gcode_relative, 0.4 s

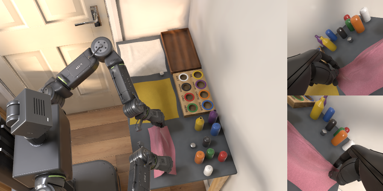R 502 -99 64, -1 0 -100, 100 -4 -1, 0, tips 13 33 103, 14 46 104, 5 38 53, -8 36 47, -18 35 43. L 509 87 90, 0 0 -100, -100 4 0, 0, tips 15 -48 99, 20 -56 105, 4 -27 98, -9 -36 47, -18 -35 43. Base. Camera 419 -487 1311, 4 52 -85, 98 -17 -6

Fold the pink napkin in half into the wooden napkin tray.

T1 G91 G1 X-0.3 Y-1.0 Z35.3
T2 G91 G1 X-0.7 Y0.2 Z26.8
